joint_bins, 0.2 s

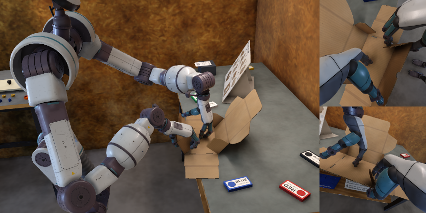R joints 24 33 -39 127 9 -74 63, 536 -53 53, 8 30 -95, 99 -10 5, 49, tips 21 23 153, 30 93 155, 6 93 154. L joints 58 27 -54 96 51 -105 14, 592 87 65, -49 39 -78, -61 48 63, 119, tips 21 14 152, 30 -125 155, 6 -130 154. Torso joints 539. Base. Camera 487 -1345 946, -4 88 -47, 100 0 -7

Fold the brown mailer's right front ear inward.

134 121 126 124 134 119 126 88 128 122 128 128 132 128 128 122 128 128 128 128 128 128 128 128 255 128 128 128 128 128 128 129 128 128 128 128 128 128
